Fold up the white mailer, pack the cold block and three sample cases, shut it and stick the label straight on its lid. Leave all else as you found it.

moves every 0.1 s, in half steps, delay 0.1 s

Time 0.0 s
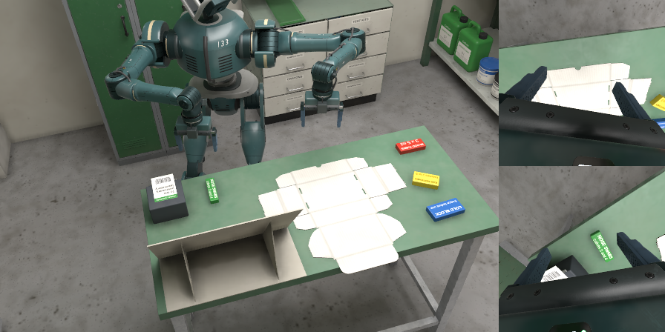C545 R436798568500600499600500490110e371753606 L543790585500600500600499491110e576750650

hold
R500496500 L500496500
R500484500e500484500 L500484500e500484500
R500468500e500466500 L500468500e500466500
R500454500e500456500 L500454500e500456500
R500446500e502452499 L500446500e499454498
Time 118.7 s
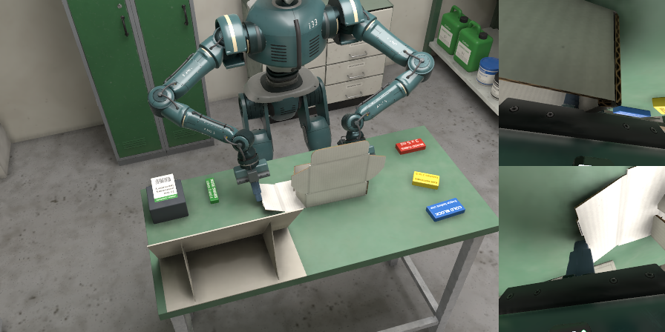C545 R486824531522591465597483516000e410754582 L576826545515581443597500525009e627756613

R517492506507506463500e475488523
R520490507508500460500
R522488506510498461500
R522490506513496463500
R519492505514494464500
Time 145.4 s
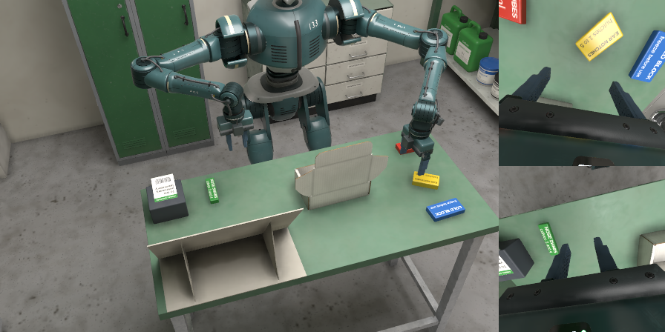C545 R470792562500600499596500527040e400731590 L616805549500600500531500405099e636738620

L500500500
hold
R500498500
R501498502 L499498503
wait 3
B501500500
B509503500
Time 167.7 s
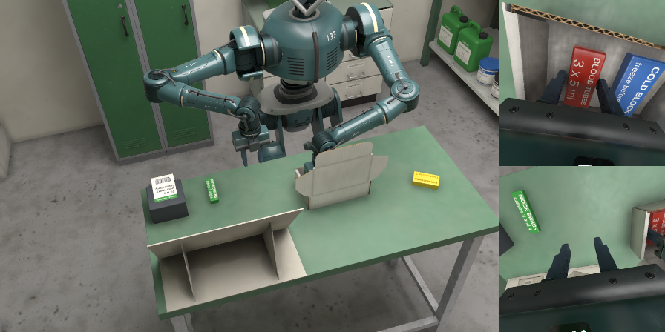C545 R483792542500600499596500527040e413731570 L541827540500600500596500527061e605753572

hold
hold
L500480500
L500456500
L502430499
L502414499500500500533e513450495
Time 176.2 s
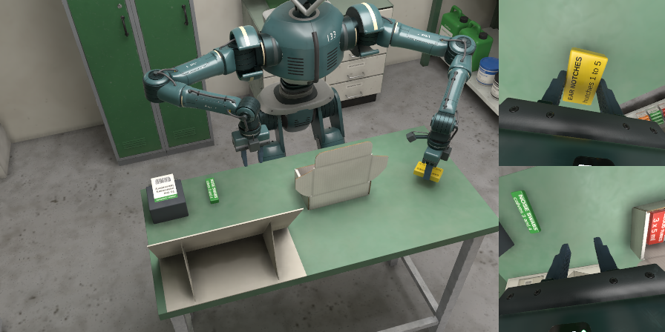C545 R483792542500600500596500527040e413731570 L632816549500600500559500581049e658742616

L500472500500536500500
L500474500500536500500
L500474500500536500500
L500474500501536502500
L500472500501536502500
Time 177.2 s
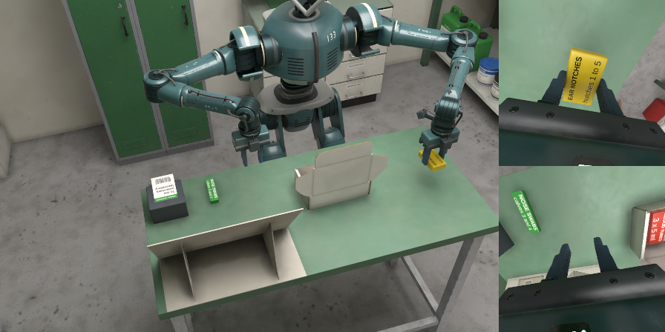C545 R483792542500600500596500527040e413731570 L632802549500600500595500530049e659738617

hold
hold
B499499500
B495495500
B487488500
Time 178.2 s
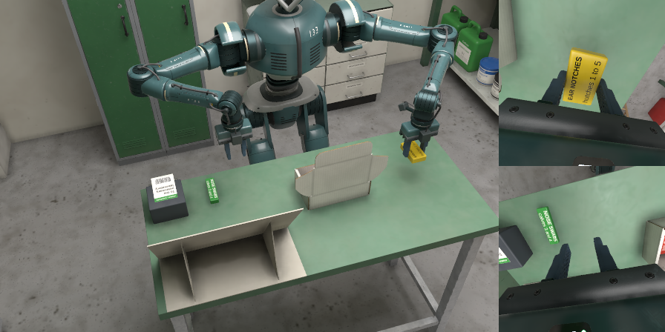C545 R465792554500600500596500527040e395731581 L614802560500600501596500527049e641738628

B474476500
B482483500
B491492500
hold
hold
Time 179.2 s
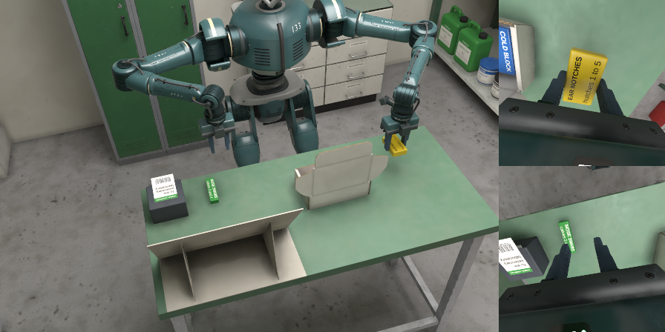C545 R455792560500600499596500527040e386731587 L605801566500600500596500527049e632738634

L464504486
L441506476
L426508471
L416508467
L410508463e458506433
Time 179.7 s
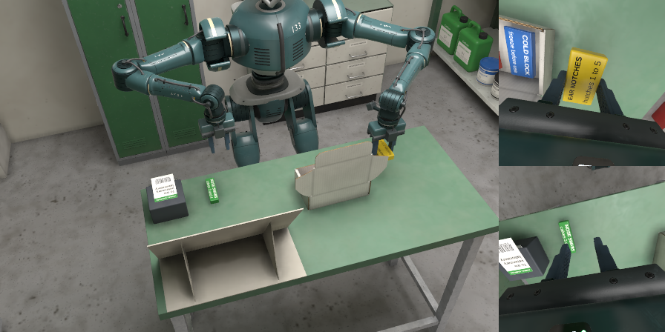C545 R455792560500600499596500527040e386731587 L589803559500600501596500527049e626739623

L407508462e454502434
L407510462e447502433
L413510466
L424508470
L442506478
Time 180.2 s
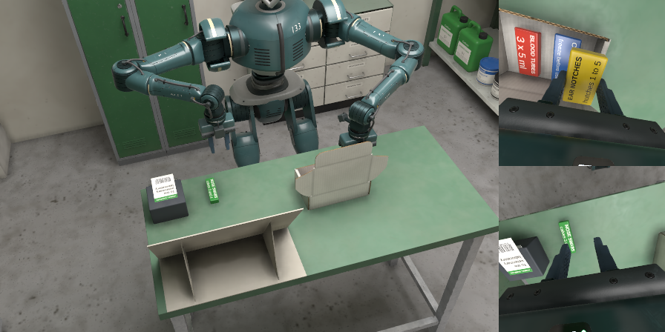C545 R455792560500600500596500527040e386731587 L565806549500600501596500527049e612741606

L461504483
L481500490
L493500499
hold
hold
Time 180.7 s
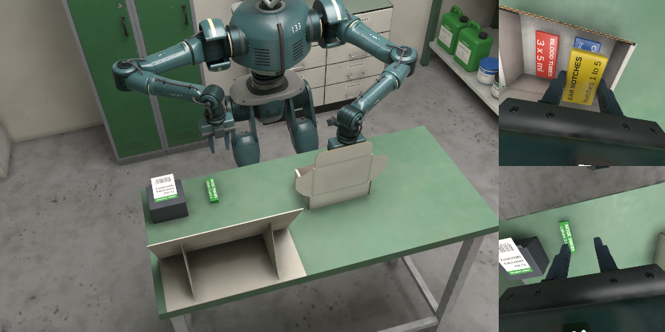C545 R455792560500600499596500527040e386731587 L560806547500600500596500527049e608742603

hold
hold
L502500499
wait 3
L505516496500502500500
L507534491
L506550493
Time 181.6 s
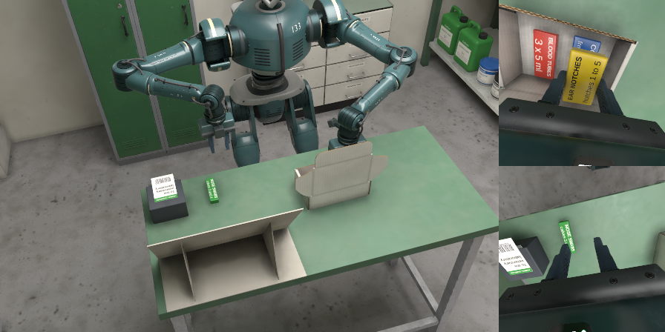C545 R455792560500600499596500527040e386731587 L561810546500600500596500526049e608744603

L501554497
L500544500
L497530499
L500520500
L500516500500500500517
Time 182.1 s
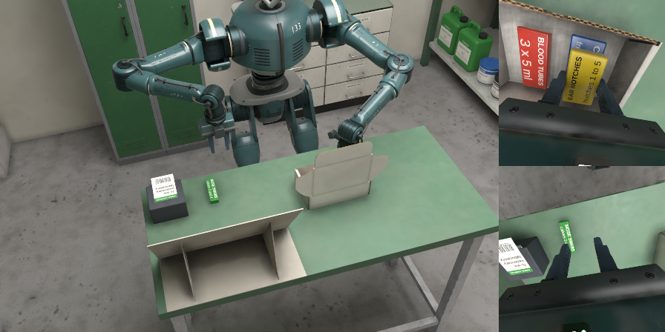C545 R455792560500600499596500527040e386731587 L561820546500600500596500526049e607748602

hold
hold
L500500500
hold
hold
R494514491500502500535 L500480500e505484502
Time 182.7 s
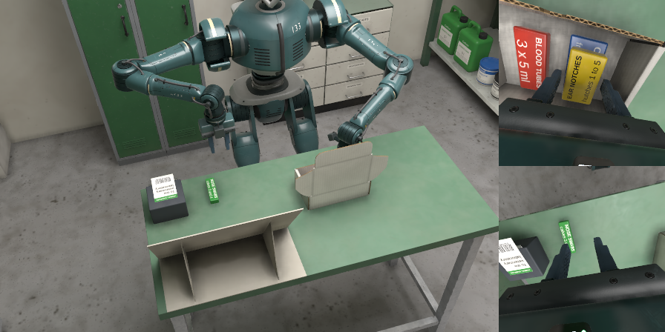C545 R455792560500600499596500527040e386731587 L561821546500600500596500526066e606750602

R486530480 L500458500e506470500
R477548468500504500500 L500436500
R471562460500504500500 L503426501500500500497
R470566458500504500500 L510430509
R471562460500504500500 L522444522500500500497
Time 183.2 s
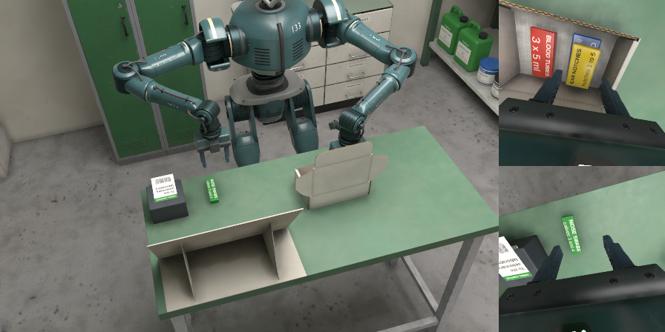C545 R450803552500600500597500524073e385734588 L562807546500600500596500526063e608743603

R478548468500504500500 L542464539
R485534478500504500500 L558474554500500500497
R494516490 L569482565
L571482571502500499497e562484579
L574482572e558484587
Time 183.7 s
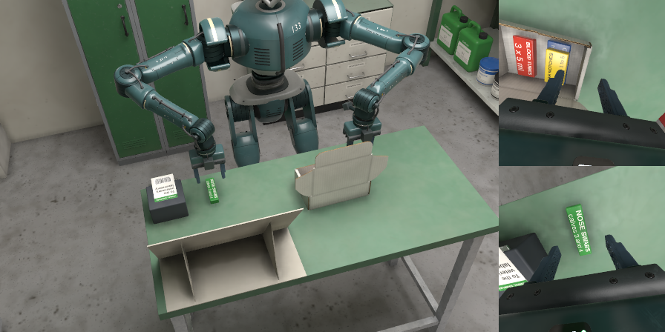C545 R446813546500600500598500521075e386736586 L575799559500600499596500526054e621738615

L574482572501500502497e551488590
L576482571
R500500500 L574482572502500499497
L568484568
L560486560500500500497
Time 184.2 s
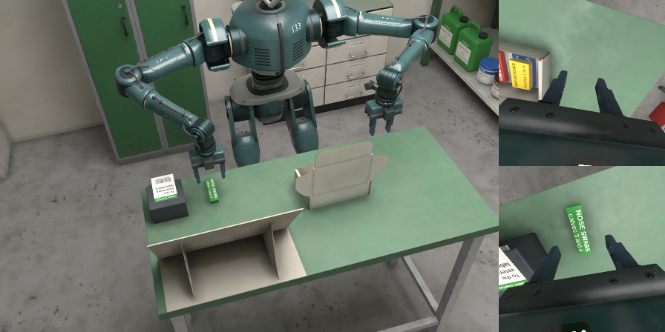C545 R446813546500600500598500521075e386737587 L596793581500600500596500526048e635735644

L549488547
R500500500 L534492532502500499497
L517496515
L506498504
hold
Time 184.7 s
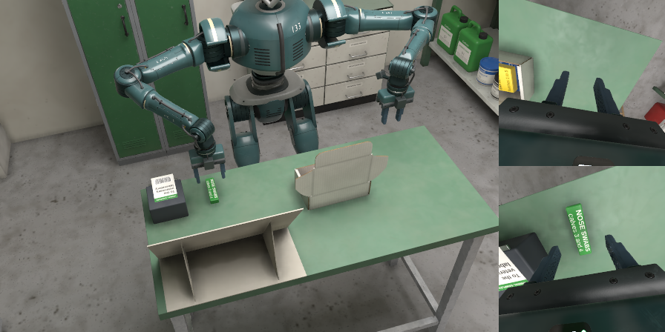C545 R446813546500600500598500521075e386737587 L604792588500600500596500526042e637735655

hold
hold
L500500500500498500497
R502500499
hold
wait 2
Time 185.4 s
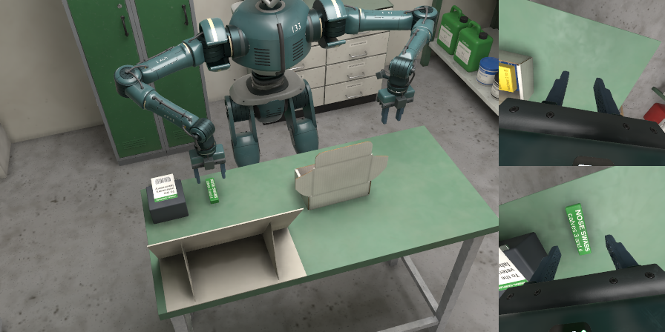C545 R446813546500600500598500521075e386737586 L604791588500600500596500527042e637735655

hold
hold
hold
R498516501500500500497
R496534501
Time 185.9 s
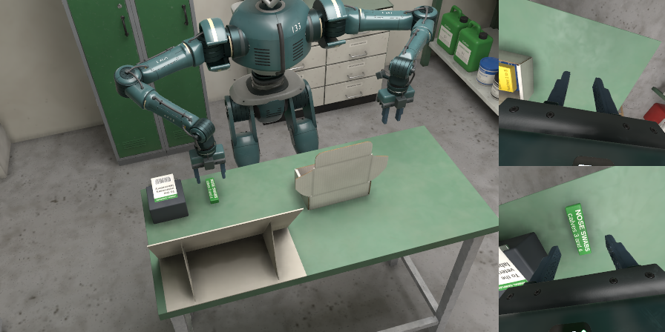C545 R446814546500600500598500521072e386737586 L604791588500600500596500527039e637735655

R494542502500498500497
R494542502e504504494
R497538503500500500497
R500534500
R500530500500500500497
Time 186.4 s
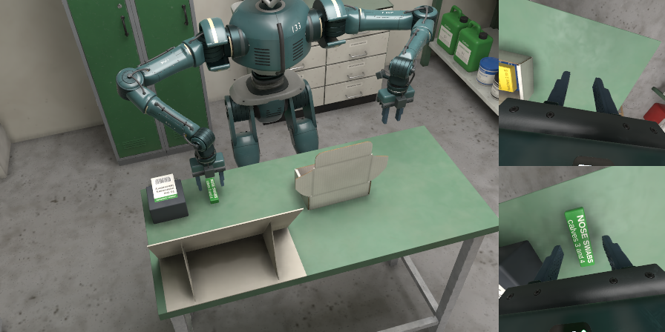C545 R445824546500600500598500522066e388739584 L604791588500600500596500527039e637735655

R500524500
R499514503500500500497
R500504500
R500500500500500500497
hold
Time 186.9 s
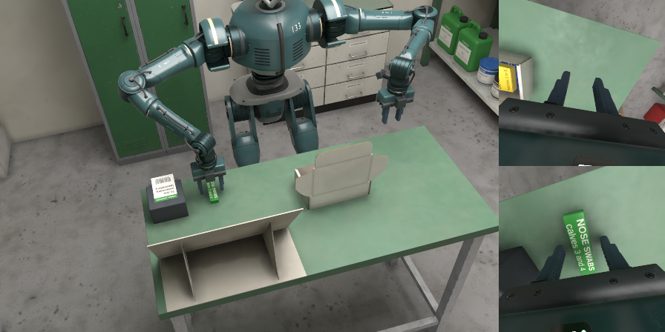C545 R445828546500600500598500522057e388740584 L604791588500600500596500527039e637735655

R500500500500500500497
hold
R500500500500500500497
hold
R500500500500500500497
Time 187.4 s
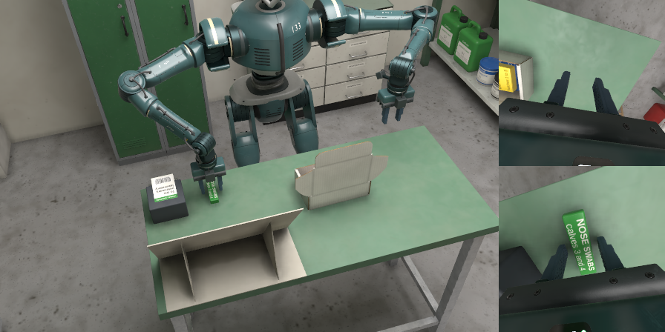C545 R445828546500600500598500522051e388740584 L604791588500600500596500527039e637735655

hold
R500500500500500500497
hold
R500500500500500500497
hold
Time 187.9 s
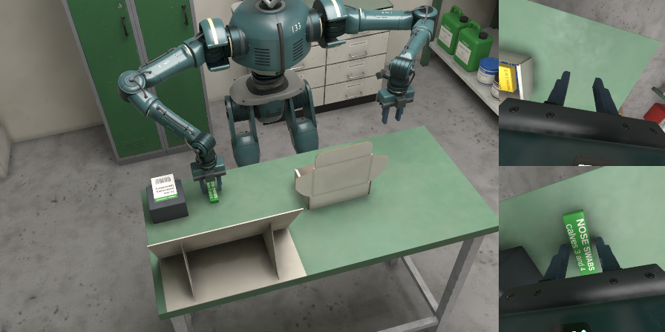C545 R445828546500600500598500522042e388740584 L604791588500600500596500527039e637735655

R500500500500500500497
hold
R500500500500500500497
hold
R500500500500500500497
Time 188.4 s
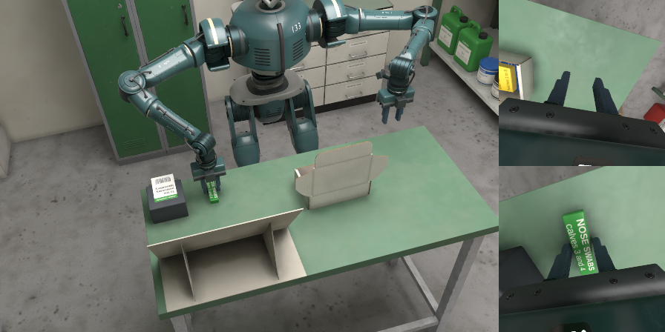C545 R445828546500600500598500522036e388740584 L604791588500600500596500527039e637735655

hold
R500500500500500500497
hold
R500500500500500500497
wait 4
R502478499
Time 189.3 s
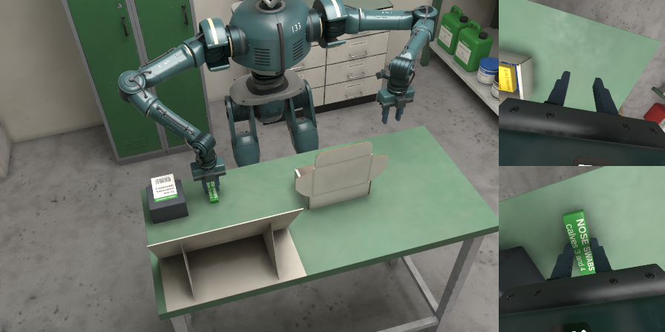C545 R445828546500600500598500522030e388740584 L604791588500600500596500527039e637735655

R504456499
R514432499 L500500500
R523420499
R540418497500498500500
R554428496e524476469 Le500502500
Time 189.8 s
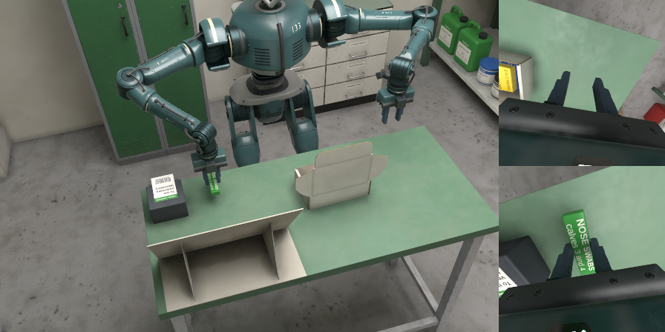C545 R448812546500600500598500522030e388736584 L604791588500600500596500527039e637735655

R575454494e543480451
R591478492e563486436 Le502498499
R601496490502498499500e578494430
R606502490
R608506489500498500500
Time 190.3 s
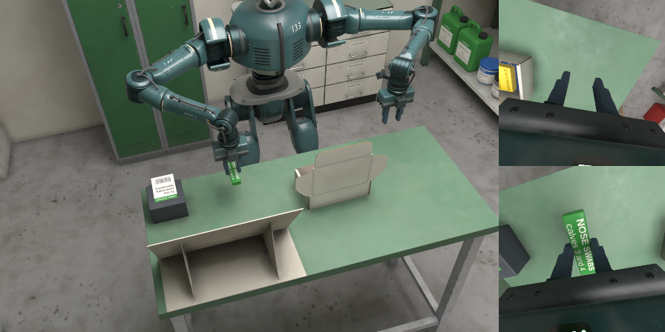C545 R471804544500600500597500524030e405733568 L604791588500600500596500527039e637735655

R608506489
R608506489
R608506489499498498500e599500463
R608504489
R606504490
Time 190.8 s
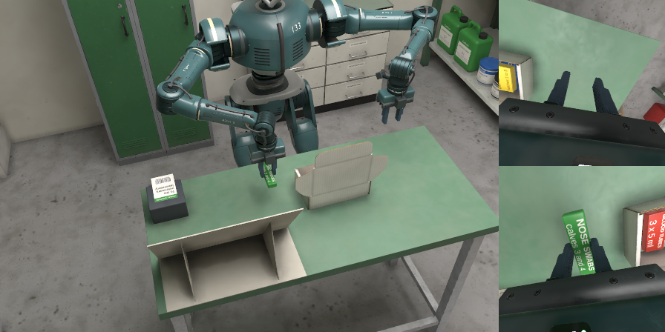C545 R497805541500600500597500525030e426734558 L604791588500600500596500527039e637735655

R600504490
R591504492500498500500
R571504493
R550504495
R525502497
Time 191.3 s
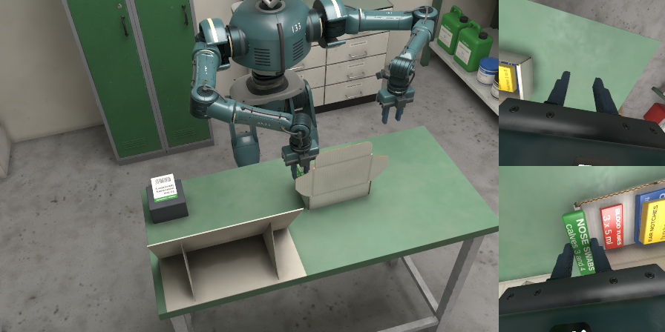C545 R524807539499600501597501526030e453737554 L604791588500600500596500527039e637735655

hold
R499498498499500498500
hold
B500501500
B500505500
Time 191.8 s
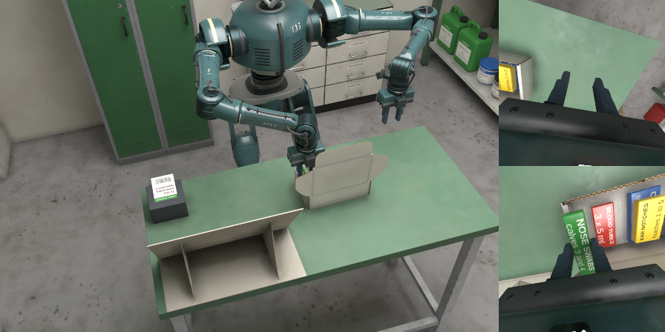C545 R526807538500600500597500526030e454737554 L604791588500600500596500527039e637735655

B500513500
B500521500
R503500501 B500526500
B500527500
B501524500
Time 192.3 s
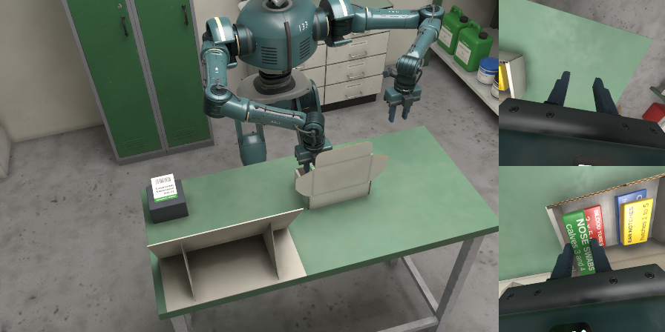C545 R533806540500600500597500526030e461737556 L612791590500600500596500527039e644735657

B501516500
B500507500
hold
hold
hold
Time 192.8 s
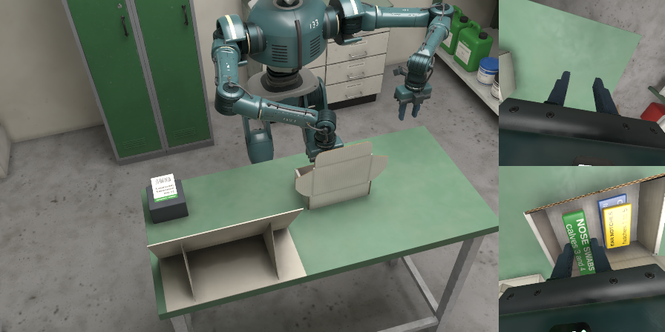C545 R540806542500600500597500526030e468737558 L619791592500600500596500527039e651735659

hold
hold
hold
R493508494
R487518488500498500500
R487534490
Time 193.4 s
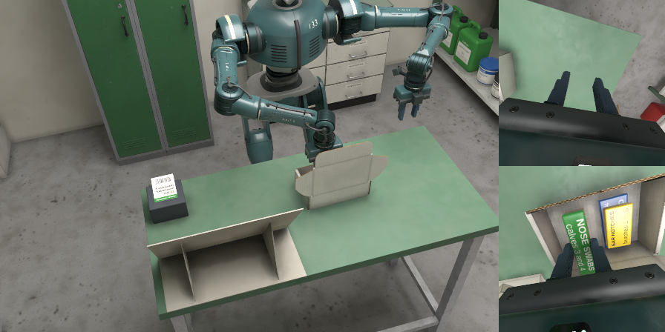C545 R540807542500600500597500526030e467738558 L619791592500600500596500527039e651735659

R494544496
R500546500
R501538502
R500530500
R500522500
